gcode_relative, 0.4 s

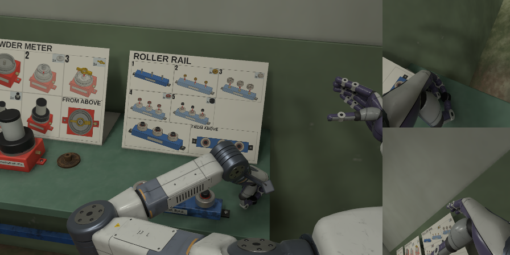R 499 -32 1180, 38 92 4, 87 -38 31, 96, tips 15 -12 123, 21 106 124, 4 106 125, -13 107 122, -28 104 102. L 469 137 877, 0 0 -100, -68 73 0, 8, tips 17 -30 106, 18 -62 107, 7 -44 71, -10 -40 63, -21 -39 57. Base. Camera -279 346 1640, 82 -4 -57, -4 -100 2

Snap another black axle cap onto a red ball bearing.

T2 G91 G1 X-1.0 Y8.0 Z31.0 A0.0 B0.0 C-1.8 S0.0
T2 M100 (thumb) 1.1 -0.9 0.1
T2 M100 (index) 0.8 2.8 -0.1
T2 M100 (middle) 0.1 -0.1 -4.6
T2 M100 (ring) 0.1 0.0 -4.5
T2 M100 (little) -0.4 -0.8 -3.2
